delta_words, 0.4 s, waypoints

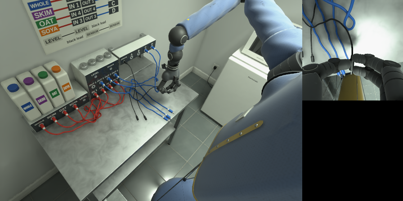R 180 785 722, 2 100 -6, 88 1 48, 2, tips 0 -15 159, 15 8 162, -15 11 160. Base. Camera 898, 8 77 63, 100 -10 0

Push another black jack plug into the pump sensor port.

R right 50 down 57 away 25 tipaway 2 ccw 32 tipleft 2 close 2t500515490i500486492m500489494 B500500500
